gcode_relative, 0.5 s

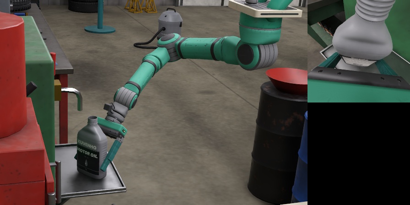R 670 -21 50, 56 41 -72, 59 -81 0, 115. Camera 1001 1637 900, -30 -89 -34, -95 30 6

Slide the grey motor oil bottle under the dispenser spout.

G91 G1 X12.5 Y-21.4 Z0.9 A-0.2 B-0.1 C-12.5 S105.2
